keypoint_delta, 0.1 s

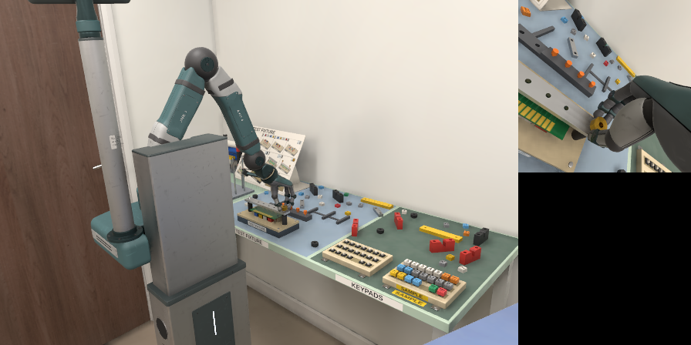R 59 554 1350, 6 100 -5, 82 -2 58, 18, tips 16 29 125, 24 61 126, 6 62 126. Base. Camera 1518, -2 30 96, 100 6 0

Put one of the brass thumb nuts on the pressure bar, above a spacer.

R500503500512499508488500491t500508498i499497499m500495499 B500500500
